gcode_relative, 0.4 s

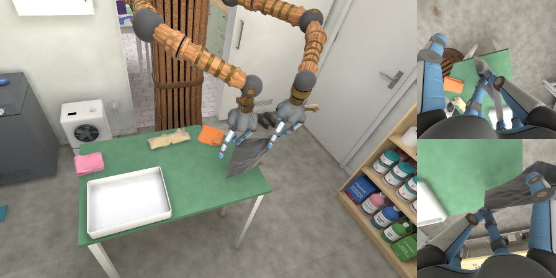R 779 30 1130, 0 -1 -100, 87 50 0, 0, tips 0 -11 184, 116 0 177, 2 3 181, -115 0 177. L 781 270 1126, -1 0 -100, 87 50 0, 0, tips 0 6 182, 115 0 177, -1 -8 183, -115 0 177. Base. Camera 1398 -402 1860, -64 30 -70, 34 94 9

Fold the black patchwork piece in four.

T1 G91 G1 X-8.4 Y-0.3 Z-17.5
T2 G91 G1 X-8.5 Y-0.5 Z-18.6
